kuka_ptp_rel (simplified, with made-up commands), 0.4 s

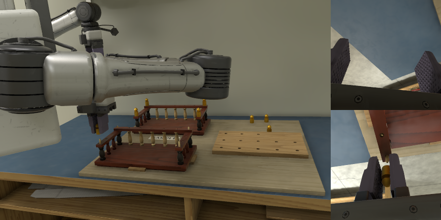R joints 82 3 -90 137 84 -96 88, 211 31 123, 0 0 -100, 71 -70 0, 14. L joints 153 85 -127 129 110 -106 46, 321 404 292, 0 0 -100, 0 -100 0, 94. Torso joints 262. Base. Camera 24 -777 379, 43 86 -26, 88 -46 -8

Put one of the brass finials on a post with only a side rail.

R: PTP_REL {A1 -1.12, A2 0.29, A3 -1.91, A4 -0.13, A5 -2.25, A6 0.58, A7 -0.34}
R: GRIP(0.3)
